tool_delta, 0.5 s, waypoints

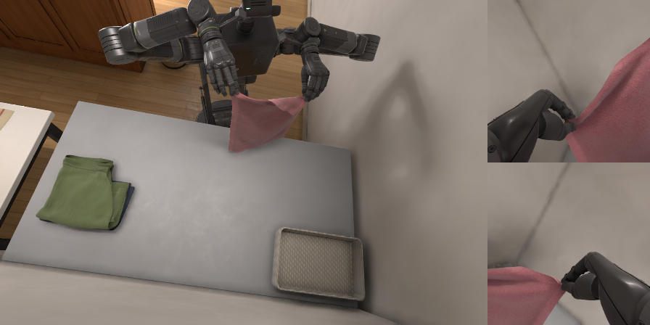R 38 554 444, 33 77 -55, 15 -62 -77, 0, tips 17 44 125, 22 52 126, 8 50 126, -12 47 122, -27 49 110. L 298 643 513, -1 77 -64, -25 62 74, 1, tips 14 -39 125, 21 -56 127, 8 -54 128, -12 -47 121, -28 -49 109. Base. Camera 1039, 11 92 37, 99 -12 0

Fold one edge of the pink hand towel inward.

R491522564510500501500t504540476i496475488m497488493r500500500l500500500 L489483570489500500499t507458476i499526488m497516491r500500500l500500500 B500500500
